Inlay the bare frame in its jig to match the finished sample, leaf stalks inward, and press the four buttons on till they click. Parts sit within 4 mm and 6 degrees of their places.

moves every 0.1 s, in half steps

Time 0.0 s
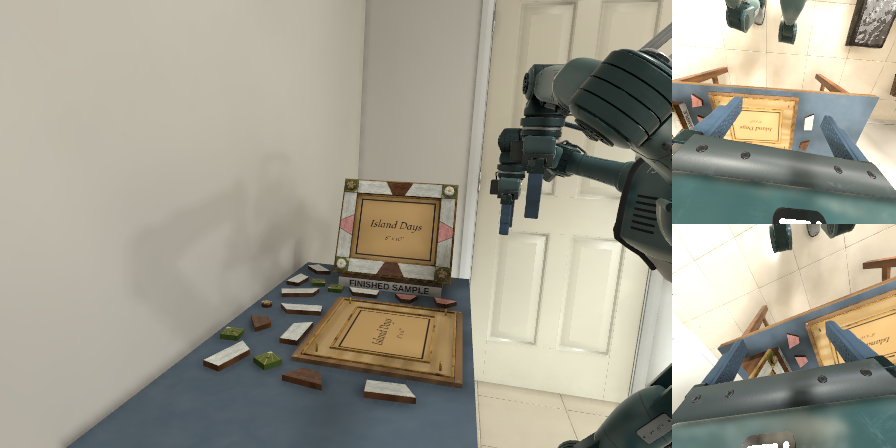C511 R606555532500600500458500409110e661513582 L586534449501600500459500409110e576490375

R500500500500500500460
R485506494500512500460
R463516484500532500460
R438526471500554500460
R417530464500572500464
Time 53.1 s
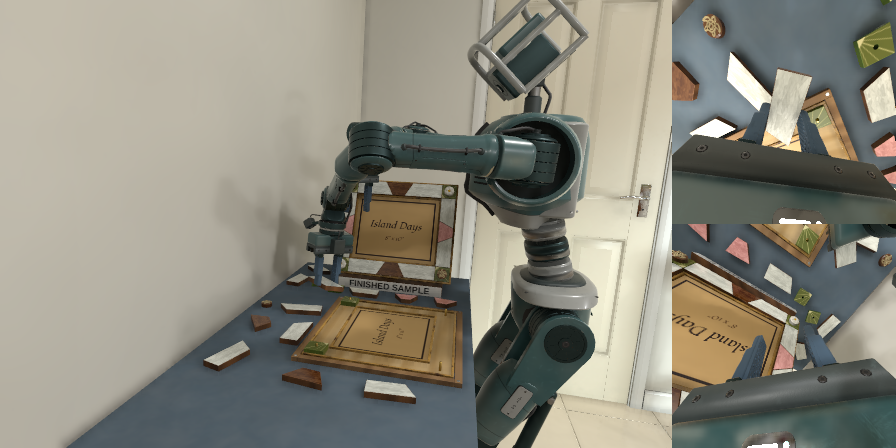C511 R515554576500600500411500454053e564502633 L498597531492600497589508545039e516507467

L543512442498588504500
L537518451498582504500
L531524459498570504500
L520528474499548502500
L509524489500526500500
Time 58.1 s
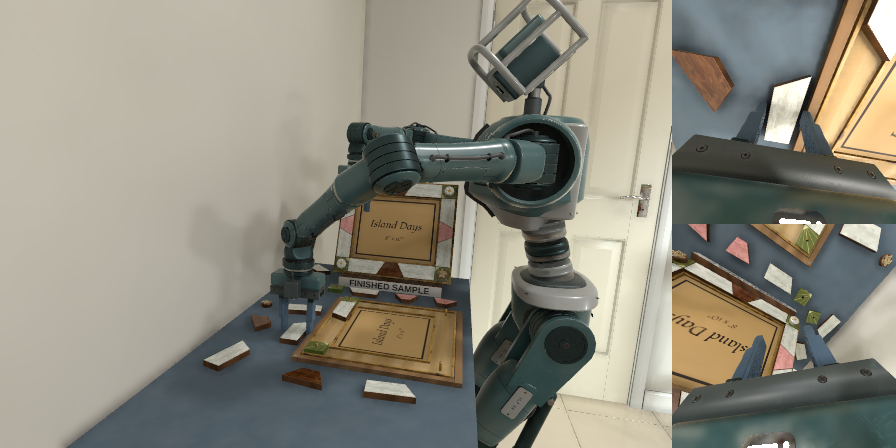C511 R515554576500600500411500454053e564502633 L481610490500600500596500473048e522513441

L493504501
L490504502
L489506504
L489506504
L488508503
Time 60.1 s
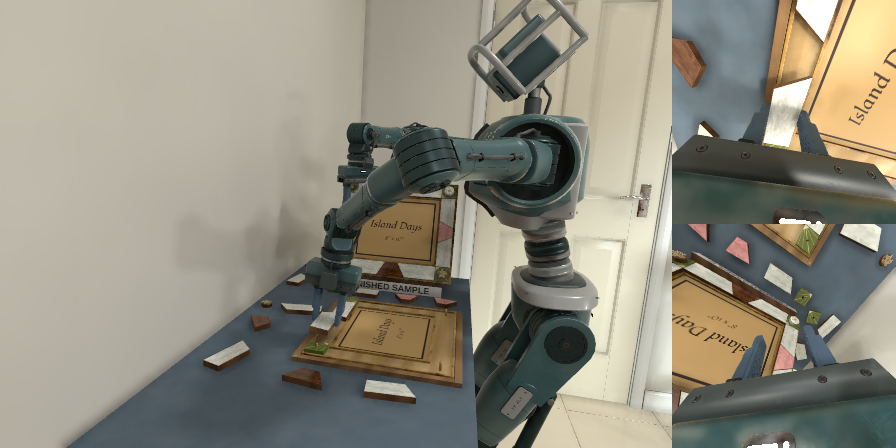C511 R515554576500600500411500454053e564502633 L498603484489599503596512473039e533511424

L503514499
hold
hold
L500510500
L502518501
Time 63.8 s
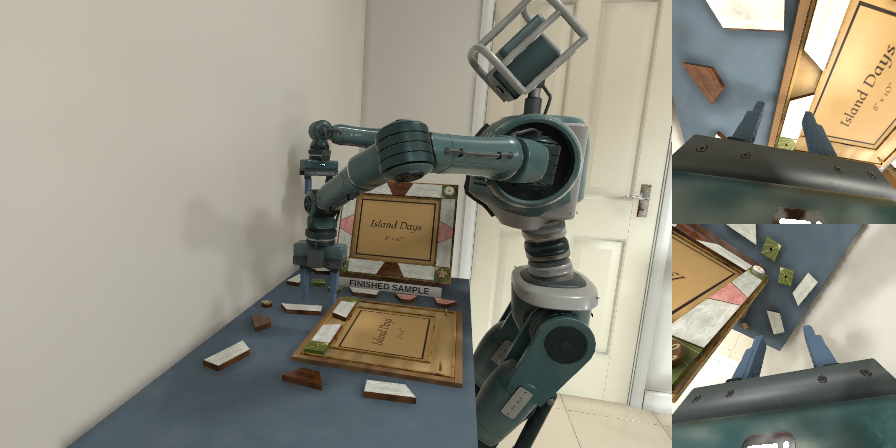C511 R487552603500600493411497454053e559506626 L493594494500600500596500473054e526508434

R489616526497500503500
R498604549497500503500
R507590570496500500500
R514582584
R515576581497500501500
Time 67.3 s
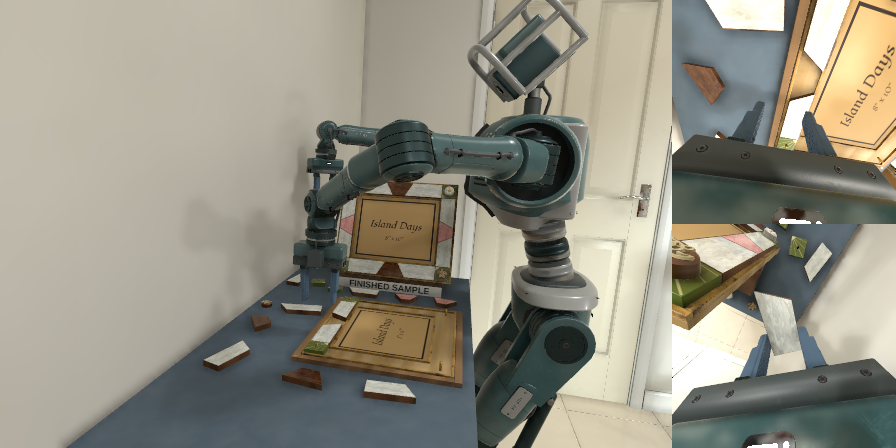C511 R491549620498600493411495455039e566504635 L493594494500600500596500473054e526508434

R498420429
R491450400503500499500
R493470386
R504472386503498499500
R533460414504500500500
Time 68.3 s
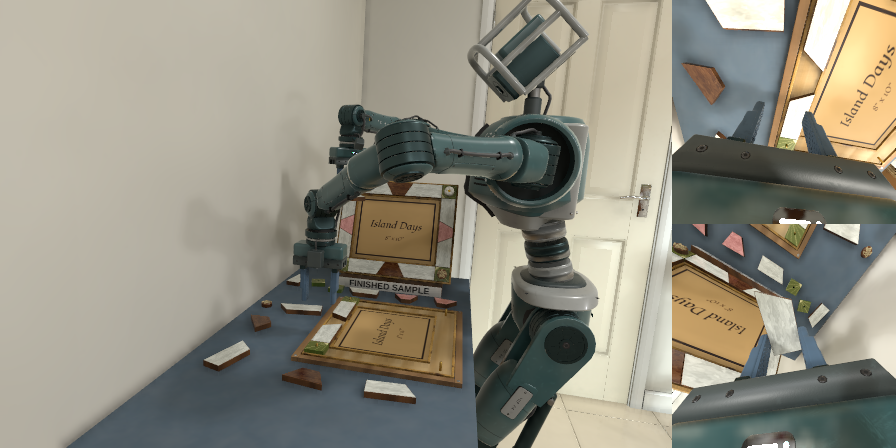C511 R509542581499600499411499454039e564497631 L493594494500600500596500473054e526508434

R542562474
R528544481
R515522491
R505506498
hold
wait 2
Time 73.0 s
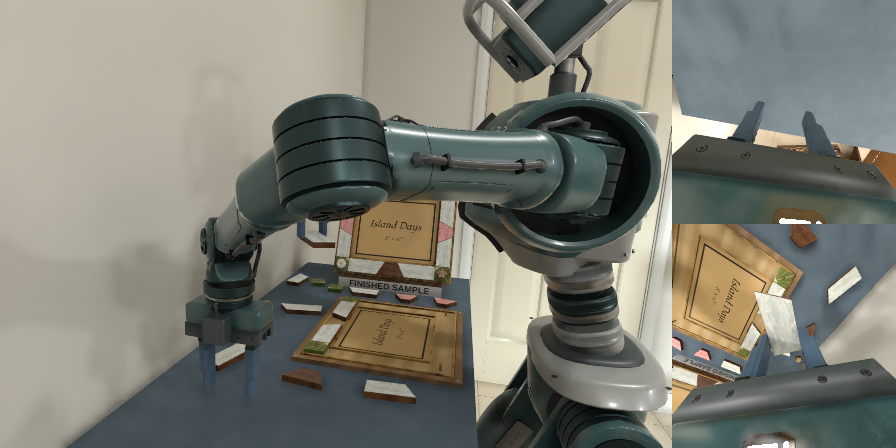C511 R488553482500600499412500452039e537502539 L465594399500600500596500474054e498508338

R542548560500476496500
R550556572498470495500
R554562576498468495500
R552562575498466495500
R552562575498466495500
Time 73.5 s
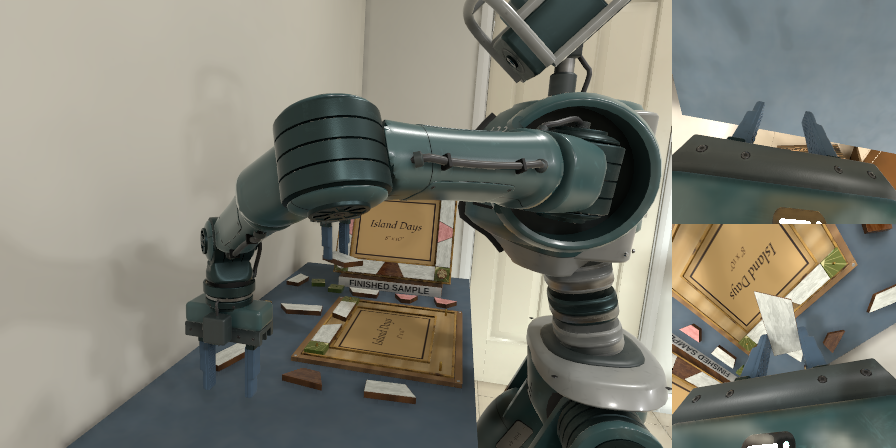C511 R502570503505600498431502428039e553511553 L465594399500600500596500474054e498508338

R552564575500468496500
R552566575500468496500
R551566574501466494500
R550566572501466494500e558510521
R546566570502468496500
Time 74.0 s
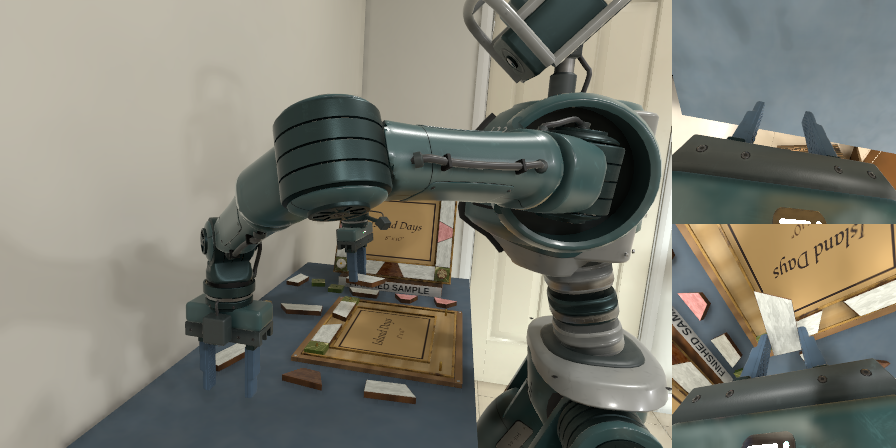C511 R515587522510600500454505411039e571516562 L465594399500600500596500474054e498508338

R542562564502472496500
R536558553502474496500
R525550537501482498500
R515538522500490500500
R507520509
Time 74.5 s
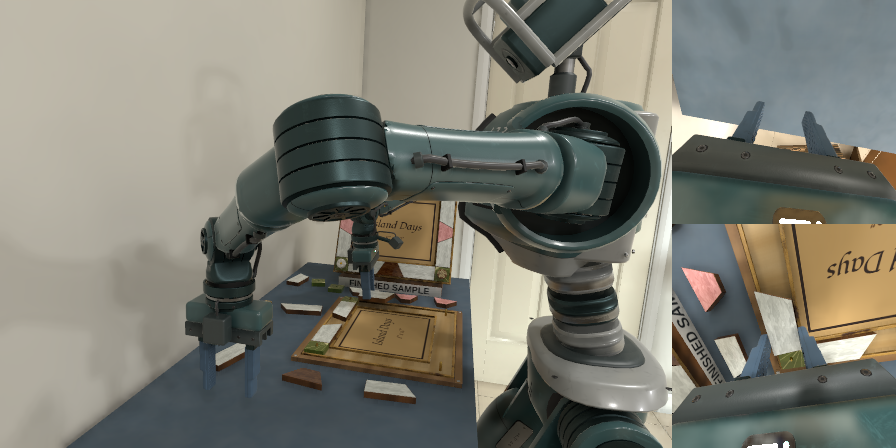C511 R524602535512599503473506404039e580519564 L465594399500600500596500474054e498508338

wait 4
R498498499
hold
hold
hold
R497510501
R497518501501502498500
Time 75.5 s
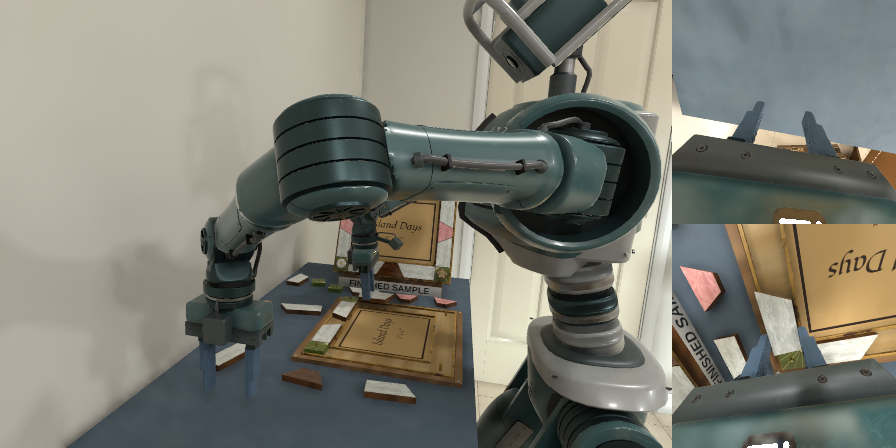C511 R523603535511599503473506404039e579520563 L465594399500600500596500474054e498508338

R497518501
R500514500500500500500
R499508497
R495504496499500502500
R494502498492500503500
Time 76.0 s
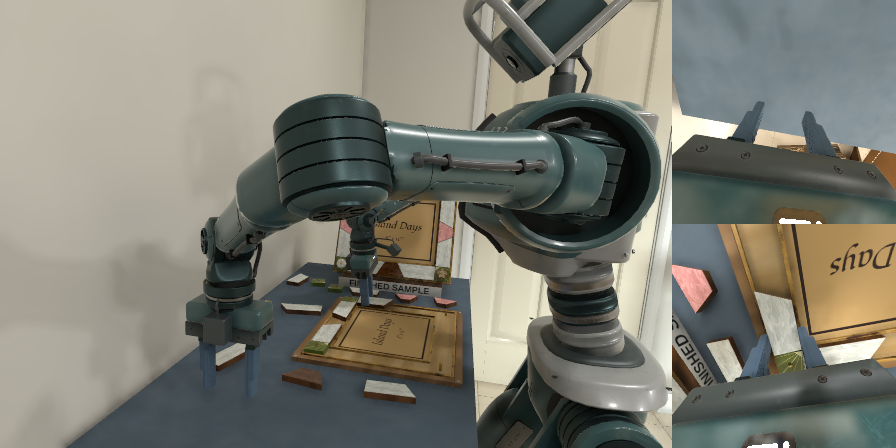C511 R523606535512599503473506404039e578521563 L465594399500600500596500474054e498508338

R497504501485500504500
R499504502485500504500
R499504502488500503500
hold
hold
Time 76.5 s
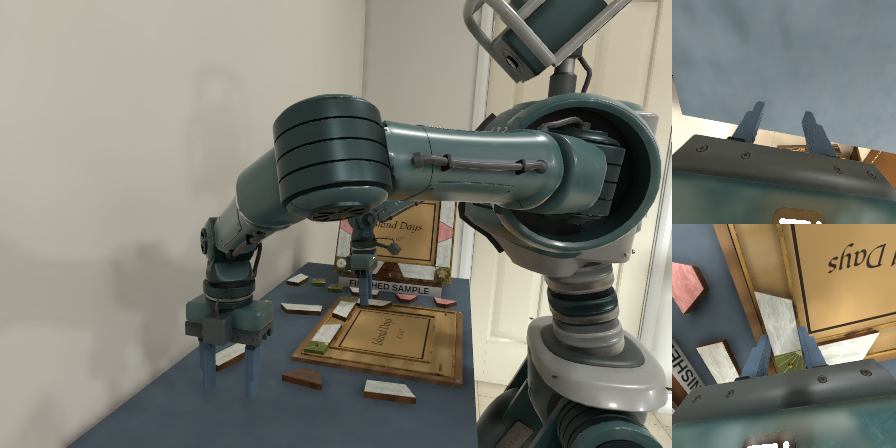C511 R522607535509599492473494404039e581521564 L465594399500600500596500474054e498508338

hold
hold
R502500501
R502502501
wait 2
R502502501498500499510
R502502501498500499509
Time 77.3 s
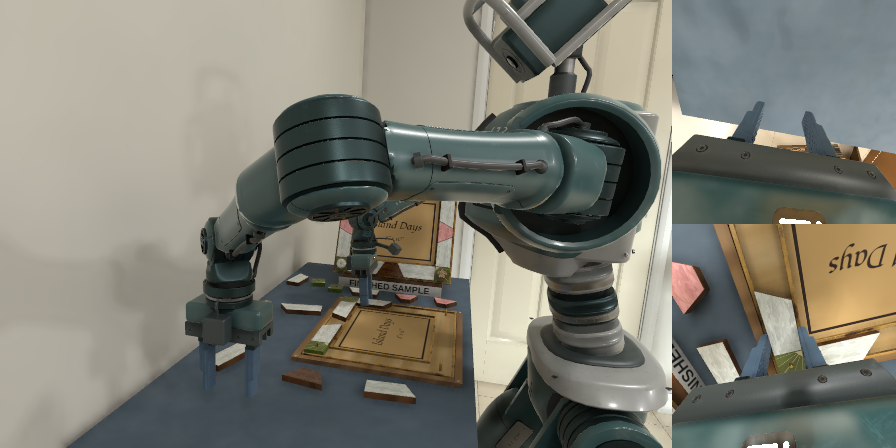C511 R522607535508599492473495404039e581521564 L465594399500600500596500474054e498508338

hold
hold
R502496501
R502482501
R487468494502506501500
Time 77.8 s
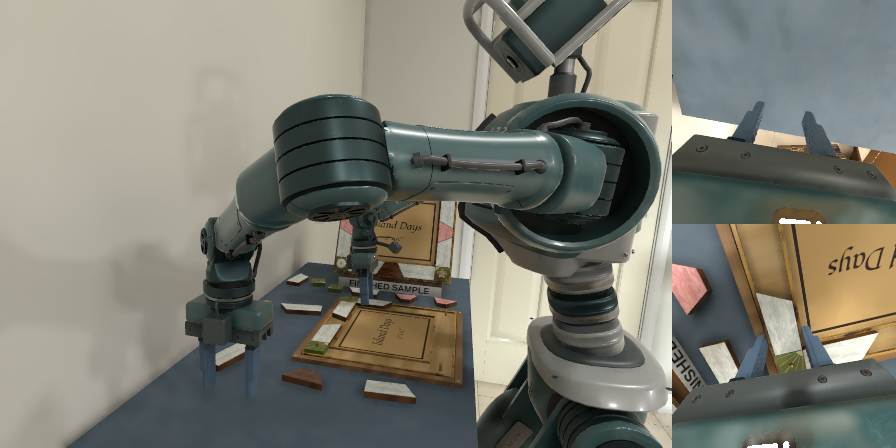C511 R523605535509599492473494404048e582521564 L465594399500600500596500474054e498508338

R468462484502518501500
R441466470502530501506
R415474459504540502500e427500482
R398482449505546504500e408500471
R392490447505548504500
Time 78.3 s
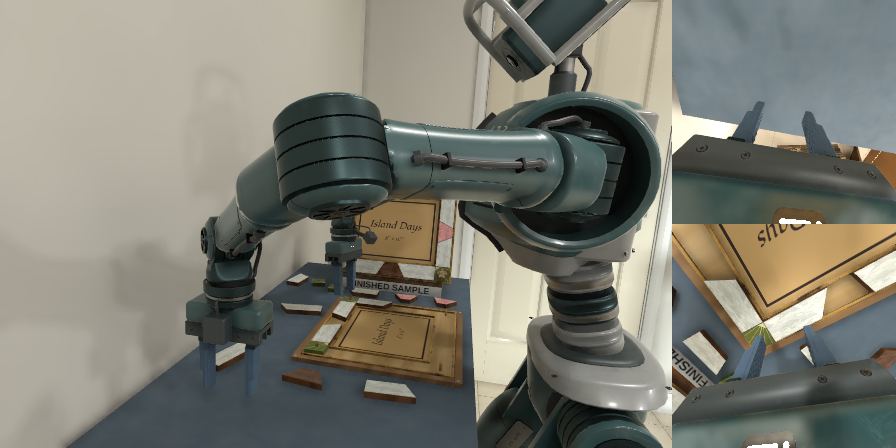C511 R505597526504600493446496416054e567520560 L465594399500600500596500474054e498507338

R392496447506548502500
R394498448506548502500
R392502447506548502500
R392506447506548502500
R400512450506544501500
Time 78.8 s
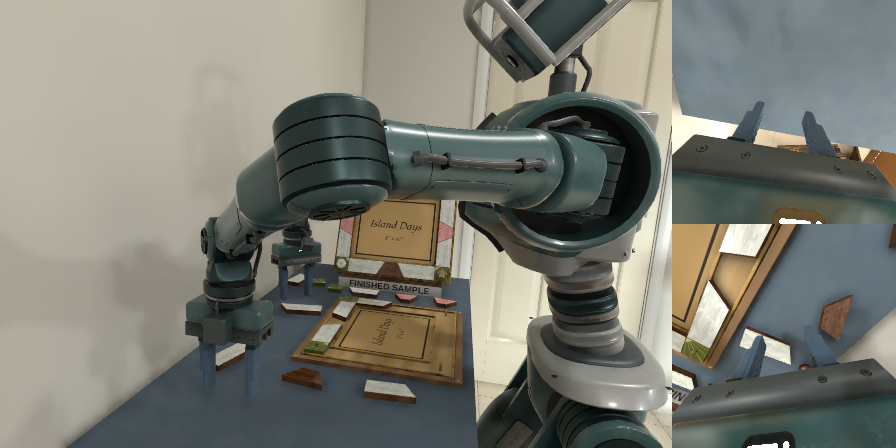C511 R475597511501600496414499449054e541524543 L465594399500600500596500474054e498507338

R411518455506540501500
R430526465506532502500
R456532481504520502500
R477526492
R493512497499502502500
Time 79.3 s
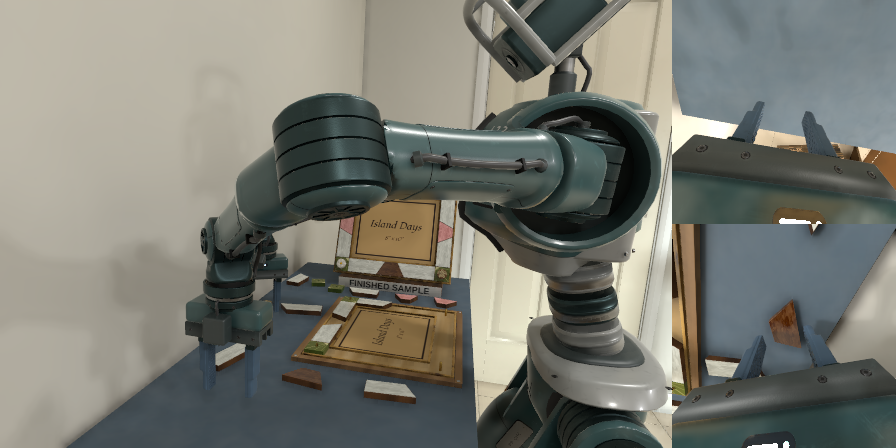C511 R459604503501600500404501472054e528528524 L465594399500600500596500474054e498507338

hold
R499500502
hold
hold
R502512501
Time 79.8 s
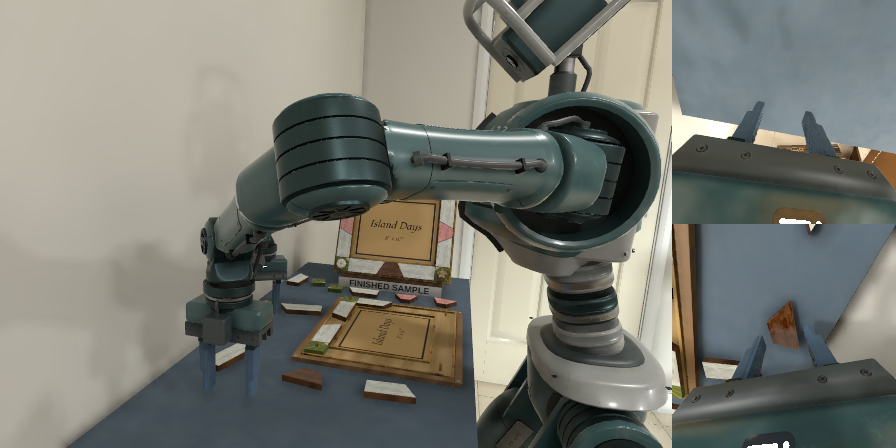C511 R459604503500600500404500472054e528529524 L465594399500600500596500474054e498507338

R502522501502502501500
R502524501
R500520500
R500514500
R500506500500500500476
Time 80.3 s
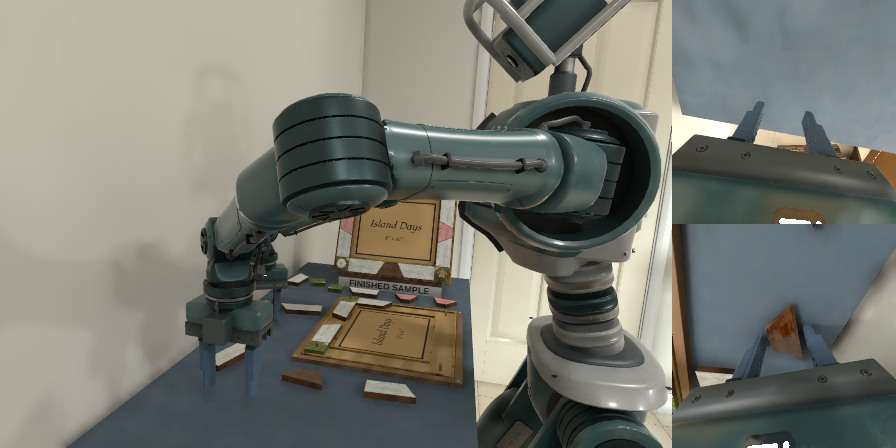C511 R459609503500600500404500473054e528531522 L465594399500600500596500474054e498508338

R500502500
hold
hold
R500498500
R500486500
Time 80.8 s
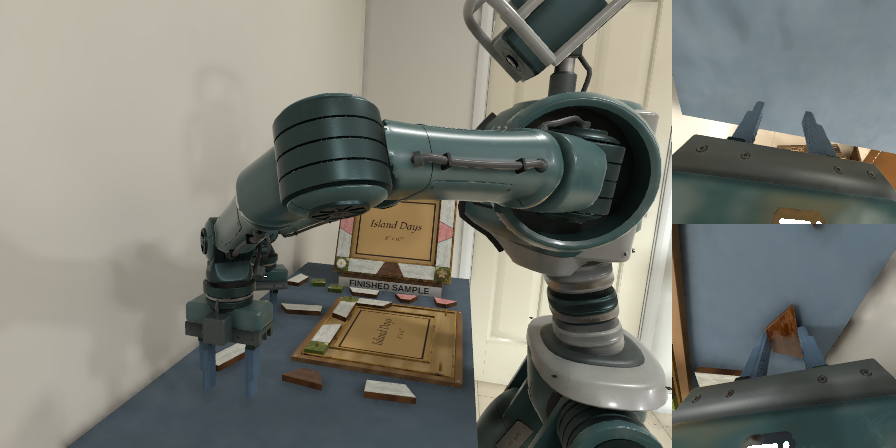C511 R460610503500600500404500473039e528531522 L465594399500600500596500474054e498508338

R502472501
R515456500499508502500
R535448500498520504500
R565456500498528506500
R592468499498534506500
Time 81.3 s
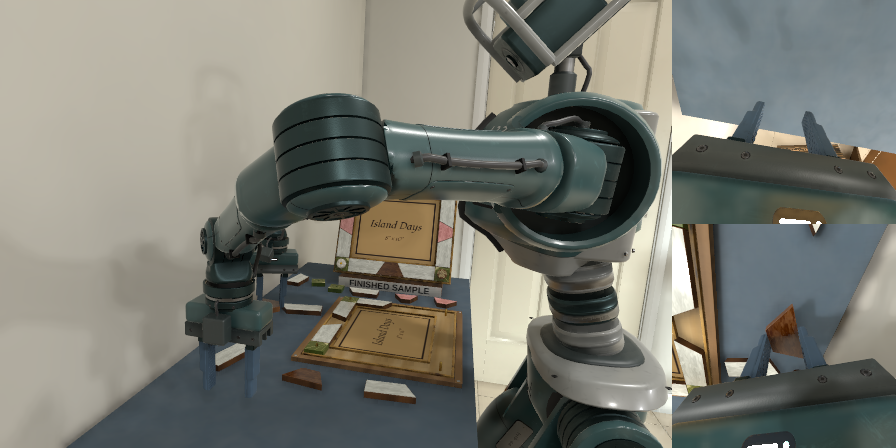C511 R467599503496600500401496485039e534525534 L465594399500600500596500474054e498508338

R608482497498538506500e568474580
R617494496498540506500e572482570
R613506497499536506500
R601516498500532504500
R575528498501526503500
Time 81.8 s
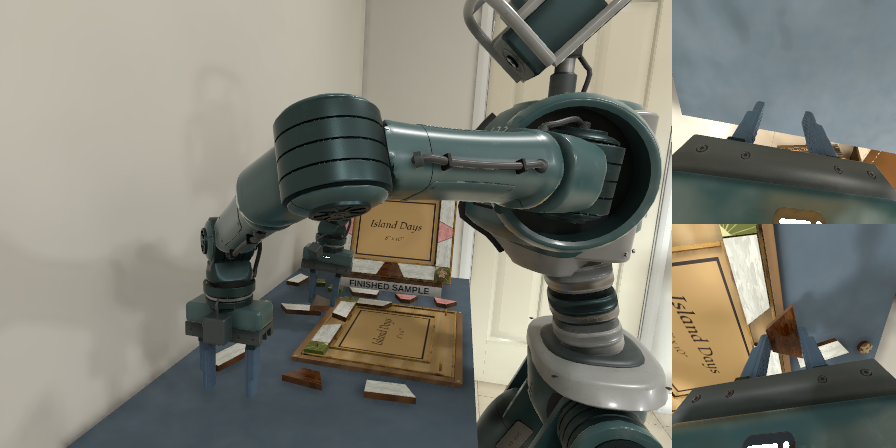C511 R493597503490599502402489516039e553522552 L465594399500600500596500474054e498508338

R542534499499516502500
R518526499
R506510501500502500500
R502502501
hold
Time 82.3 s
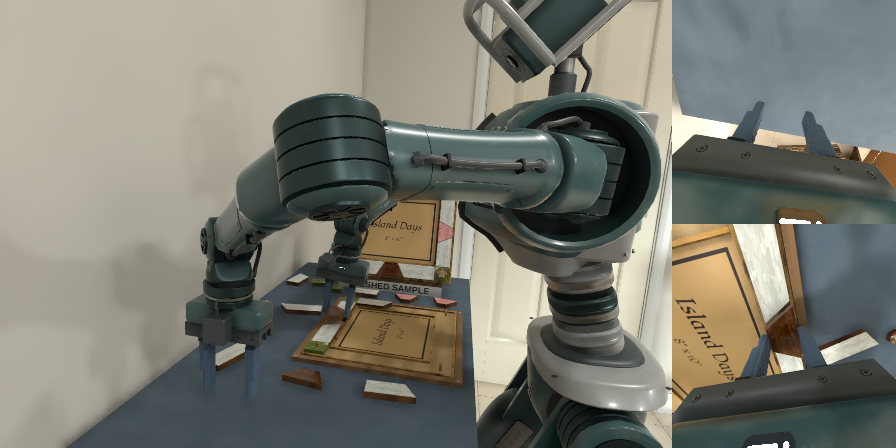C511 R502602503488599503404488527039e556525554 L465594399500600500596500474054e498508338

hold
R498506499
R496516500502500501500
R496518500
R498516499
R503510499
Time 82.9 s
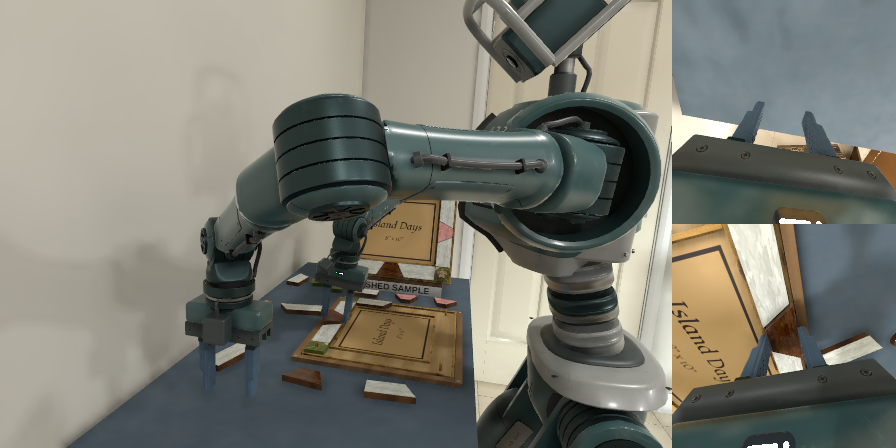C511 R501606503488599504404488526039e555526553 L465594399500600500596500474054e498508338

R507504499
R507502499498500495500
R502504501497500488500
R500506500496500483500
R498504499497500486500
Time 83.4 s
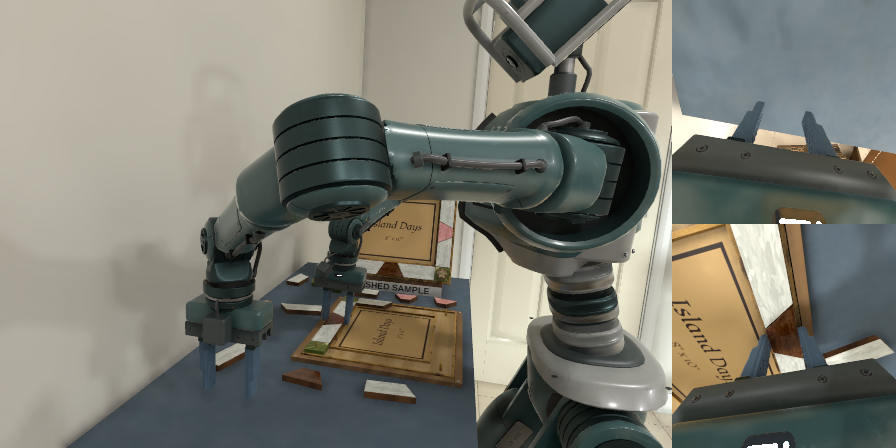C511 R502607502496600502404496527039e553527552 L465594399500600500596500474054e498508338

R498502499497500492500
hold
hold
R499502502500500500510
R499502502500500500509
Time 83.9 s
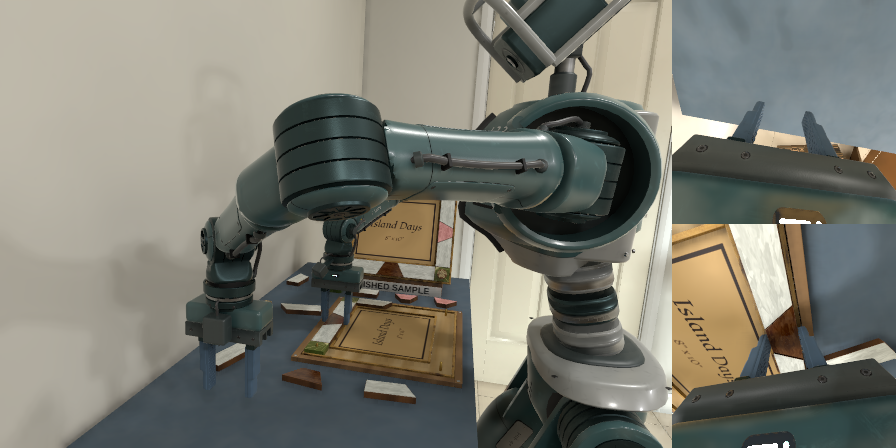C511 R502607502500600501404499527044e552527551 L465594399500600500596500474054e498508338

R500500500
hold
R500496500
R499484502
R499472508500504500500
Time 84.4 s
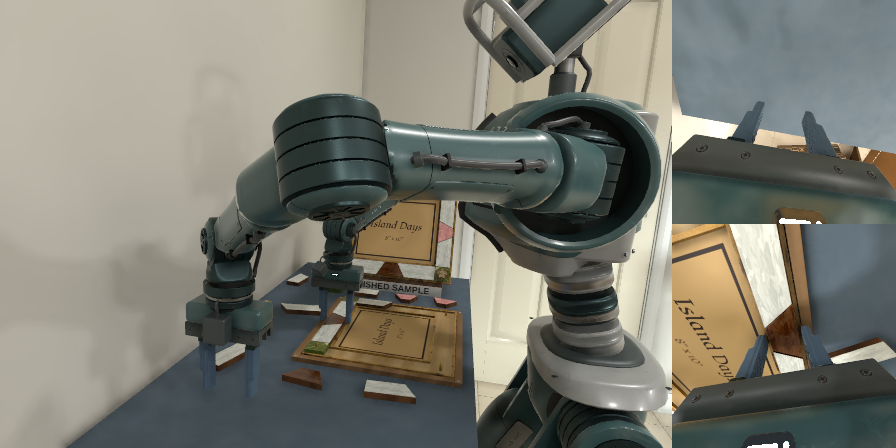C511 R502606503500600501404499527048e553526551 L465594399500600500596500474054e498508338

R496464524500514500500
R492462549500526500506
R487470581501538498500
R483480604501548498500
R480488611500552500500
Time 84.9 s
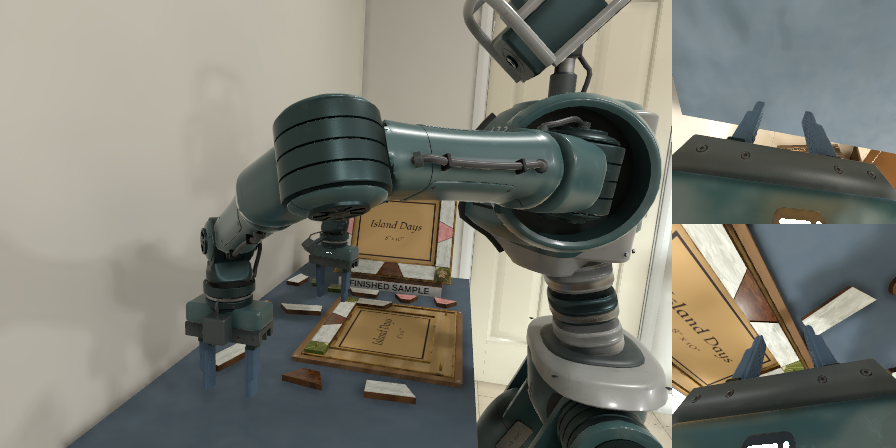C511 R499598520500600501415500553054e560522557 L465594399500600500596500474054e498508338

R482494612500550500500e530490515
R481496614500550500500e519488511
R480498616502550501500
R480500616502550501500
R480504616500550500500
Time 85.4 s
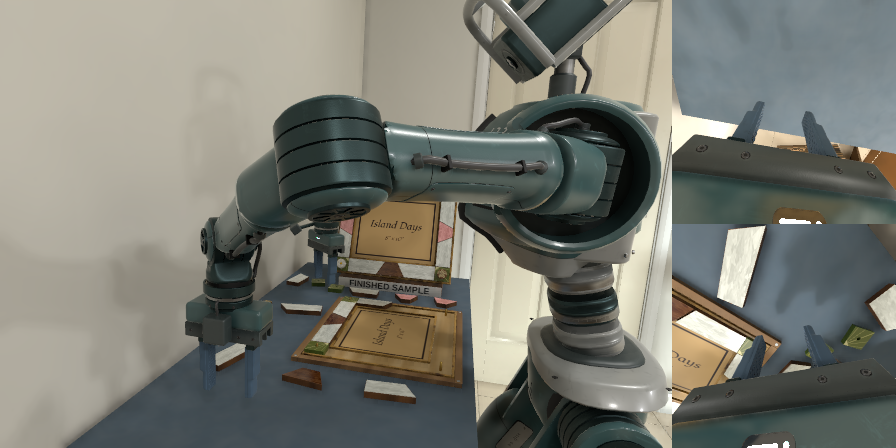C511 R494597551500600500450500586054e565520559 L465594399500600500596500474054e498508338

R481506614500550500500
R481510609502548501500
R483516599502544501500
R486524583502536501500
R490528554502524501500
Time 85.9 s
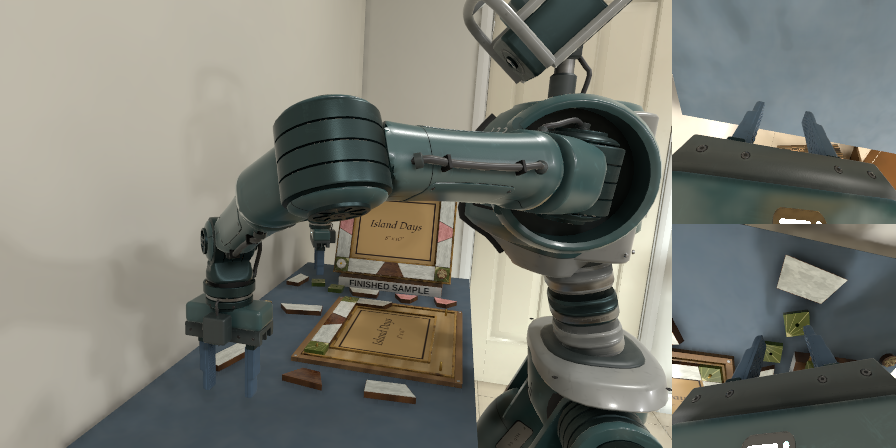C511 R491599577501600499488501599054e558524555 L465594399500600500596500474054e498508338

R494526530502512501500
R497516512502504501500
hold
hold
hold
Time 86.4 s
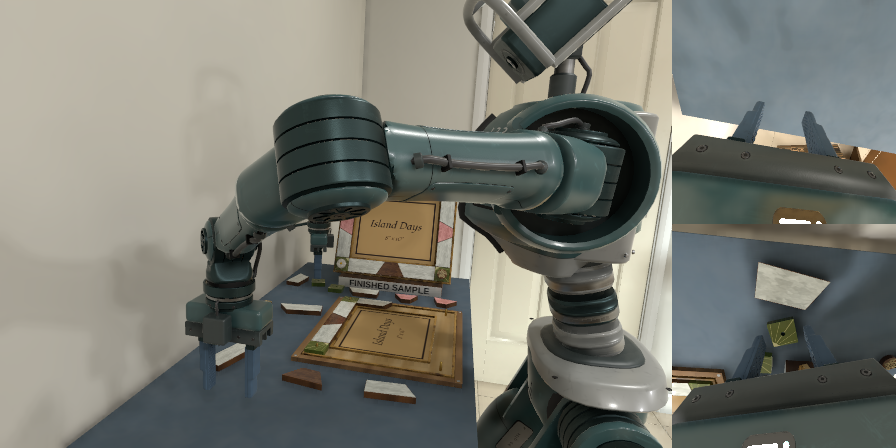C511 R490604583500600500496500600054e555527552 L465594399500600500596500474054e498508338

R503512497
R508522497
R507524499
R503520499
R499512497
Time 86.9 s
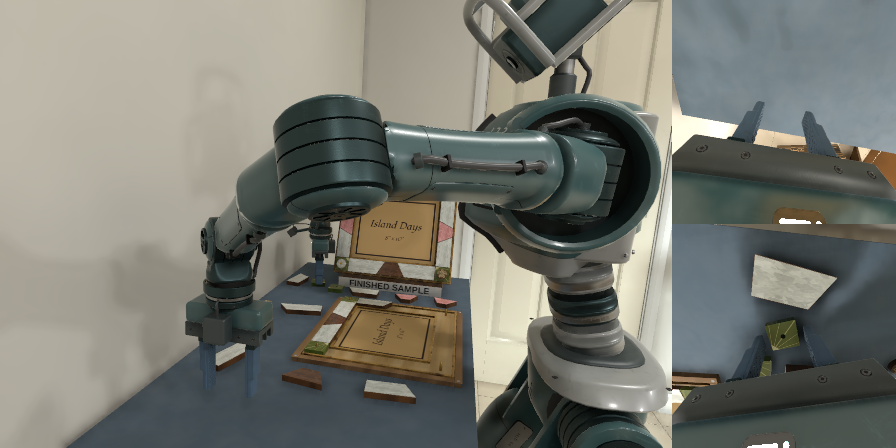C511 R491608582500600500496500600054e555529552 L465594399500600500596500474054e498508338

R498506499500500500476
hold
hold
hold
hold
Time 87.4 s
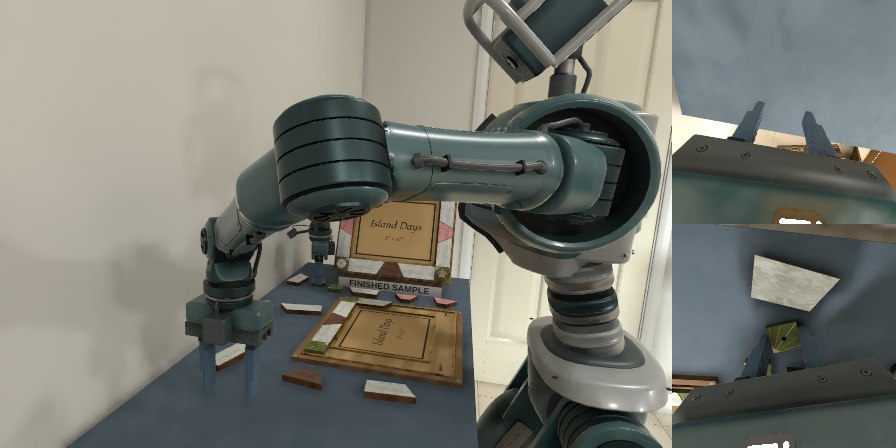C511 R491609582500600500496500600039e554529552 L465594399500600500596500474054e498508338

hold
R500498500
R500486500
R500470500500502500500
R502450501500516500500
R502436494500532500500
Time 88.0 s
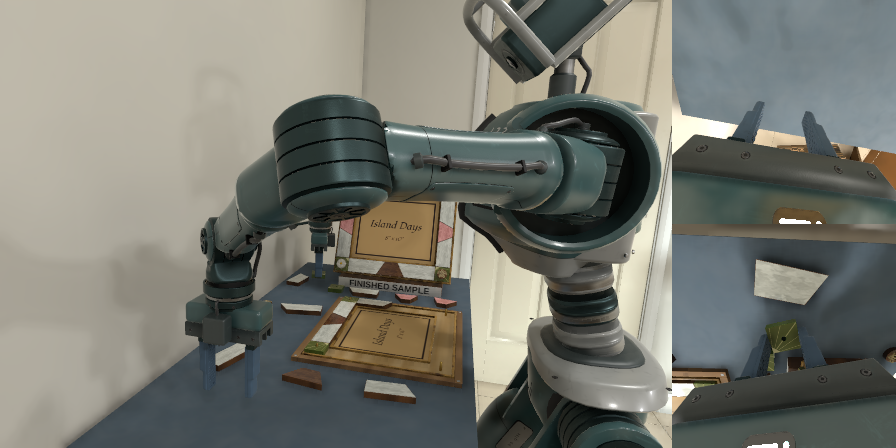C511 R491601582500600500505500600039e557526554 L465594399500600500596500474054e498508338

R514448458500548500500
R527470418498560499500
R535488393498566499500
R536494383498570499500e540480518
R534496386498566499500e532486512
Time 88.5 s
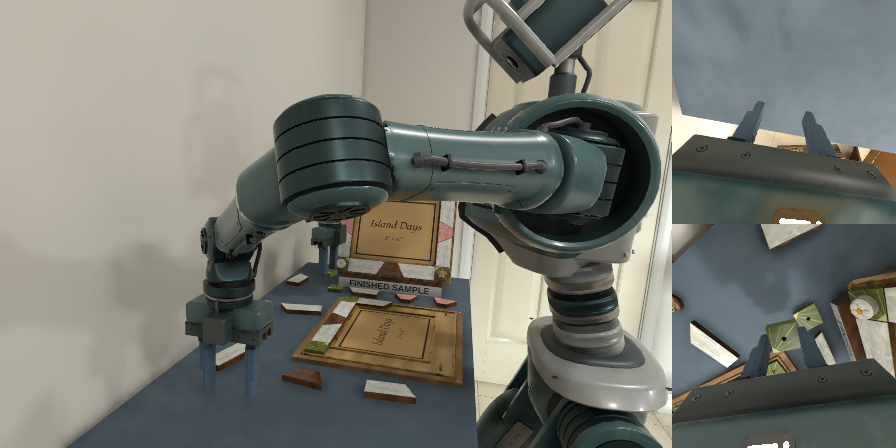C511 R497595561500600501554499584039e569519561 L465594399500600500596500474054e498508338

R531498398497556501500e521498507
R526500420498540499500e512502503
R518500443498524499500e502498501
R509500465498512499500
hold
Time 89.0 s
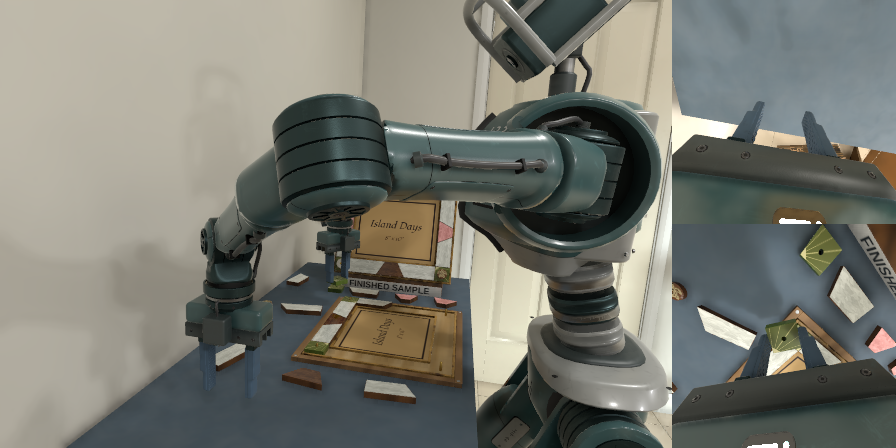C511 R503594541500600500578500562039e572519562 L465594399500600500596500474054e498508338

hold
hold
hold
B494498500
B482493500
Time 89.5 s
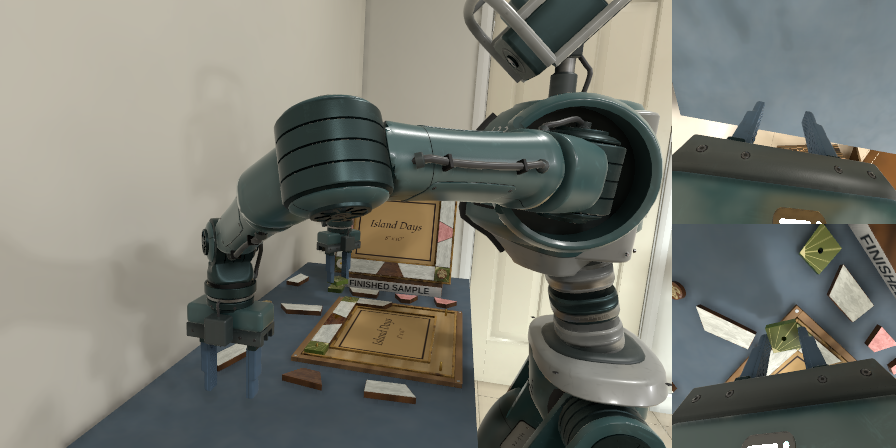C511 R504595541501600500578500563039e573519562 L466595399501600500596499474054e499508338

B468488500
B457483500
B450481500
B447480500
B450481500
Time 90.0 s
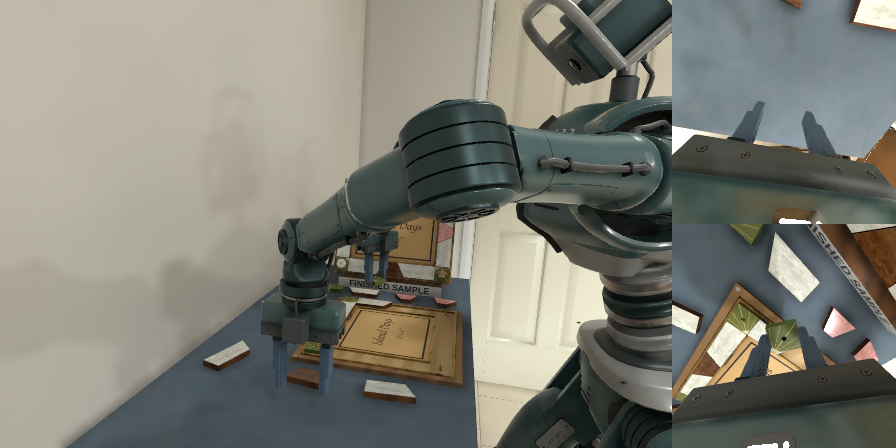C511 R532594544500600500578500562039e597519564 L493594402500600500596500474054e523508341

B456483500
B467487500
B481493500
hold
hold
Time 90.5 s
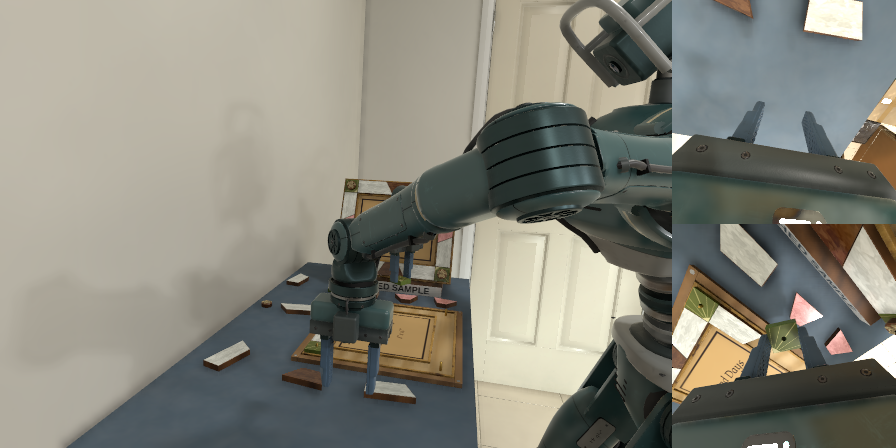C511 R545594545500600500578500563039e614519566 L507594403500600500596500474054e540508343

hold
hold
hold
hold
hold
R518500484498516499500
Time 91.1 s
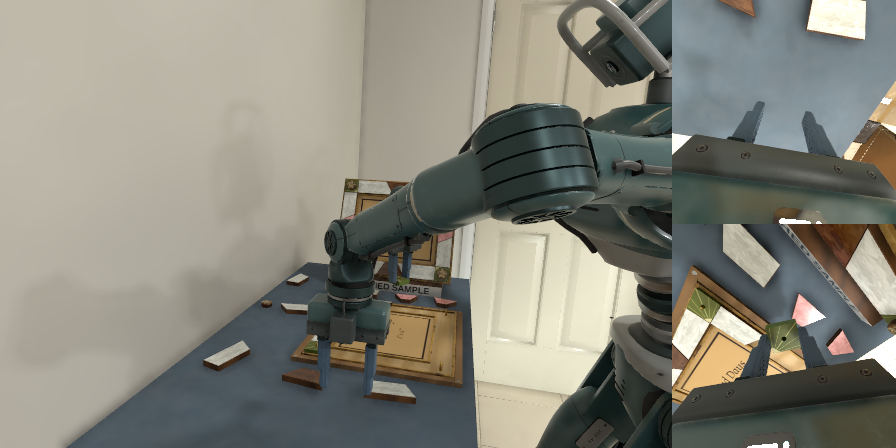C511 R544594545500600500578500563039e613519566 L506594403500600500596500474054e539508342

R538500467497536501500
R554500451497552501500
R564500443496564500500
R568504438493570501500
R568508438493570501500
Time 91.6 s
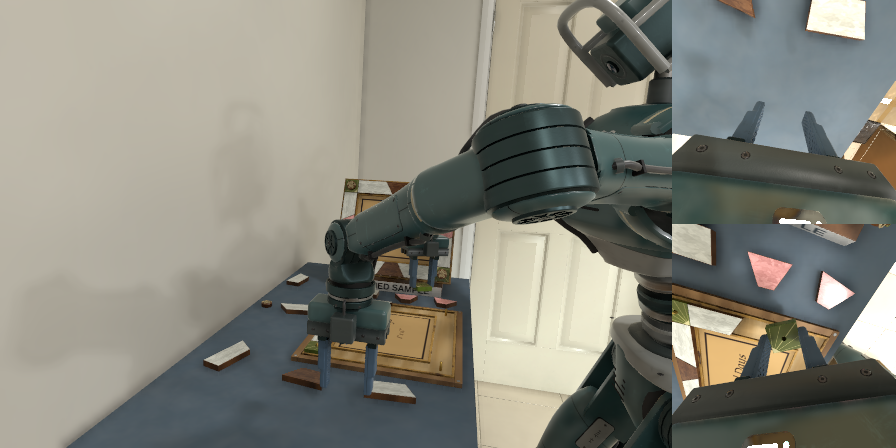C511 R559595532498600497598503517039e623519568 L506594403500600500596500474054e539508343

R561514444495564502500
R552520455497556501500
R535524469497538501500
R519526482497522501500
R508516492
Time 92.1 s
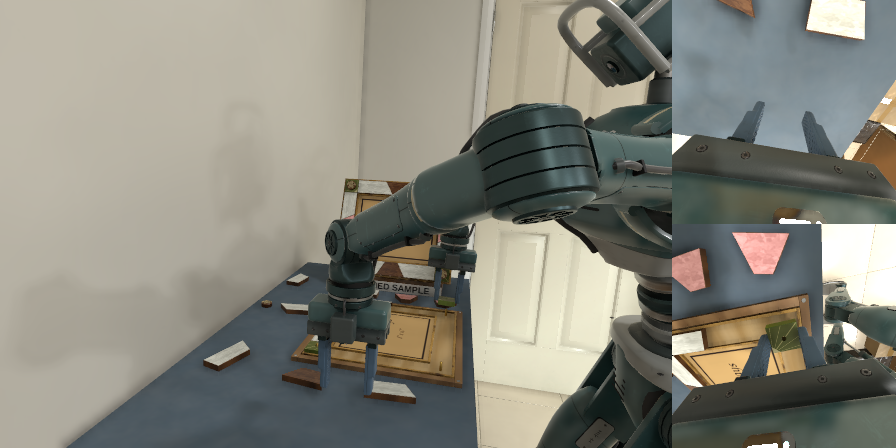C511 R571600522494600496597505474039e629521569 L506594403500600500596500474054e539508343

hold
hold
hold
R500500500500502500500
R500502500
R497512501503500499500
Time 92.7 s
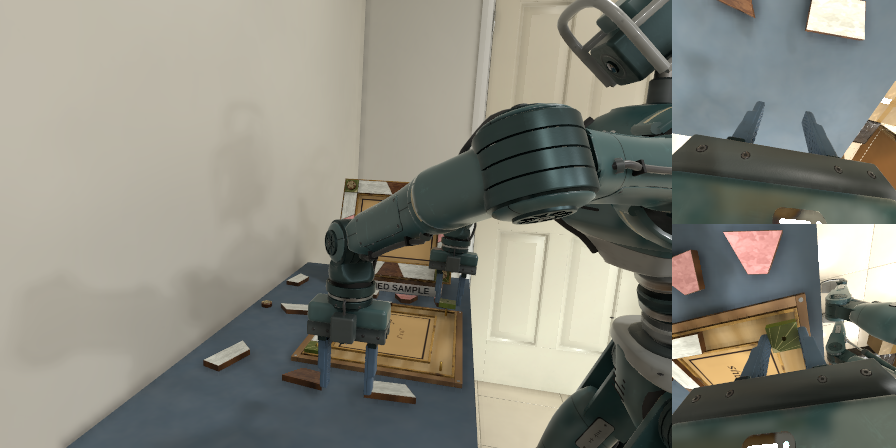C511 R571601522494600496596505473039e629521569 L506594403500600500596500474054e539508343

R497522503e484502497
R497524501
R498520499
R500514500
R500508500
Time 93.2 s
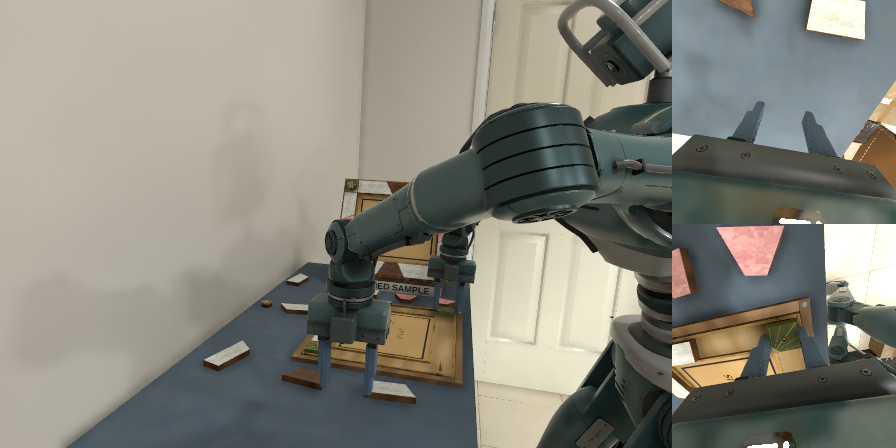C511 R570606522494600498596505473039e626523568 L506594403500600500596500474054e539507343

R502506501501502498500
R504504502502502496500
R502504501504500491500
R502506501507500488500
R502508501
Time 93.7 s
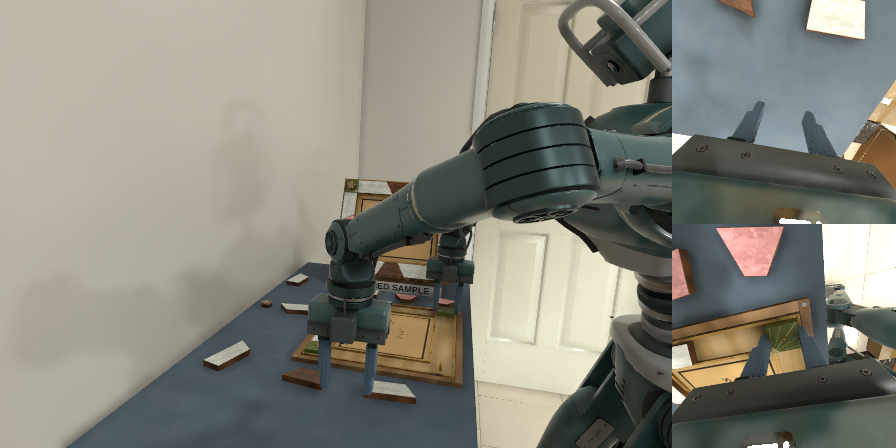C511 R570606522498600499596502473039e623523567 L506594403500600500596500474054e539507343

hold
hold
R500496500
R500484500500500500500
R498472499498500506500
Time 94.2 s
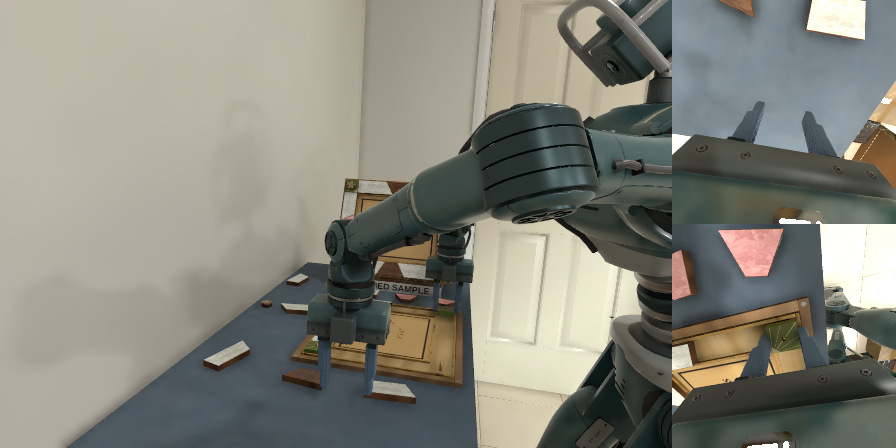C511 R570605522499600501596501473039e623523568 L506594403500600500596500474054e539507343

R500470500497500507500
R500482500
hold
hold
hold
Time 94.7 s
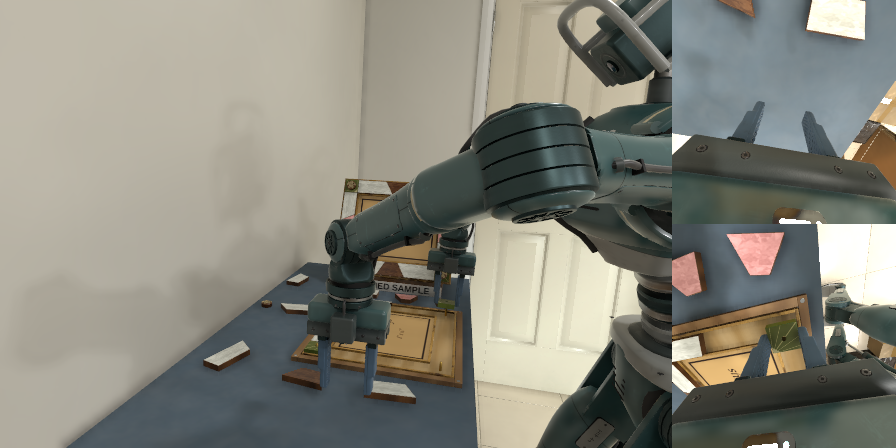C511 R570601522496600499596504473039e626521568 L506594403500600500596500474054e539507343

R500510500
R500520500502498501500
R500522500
R500520500
R500516500
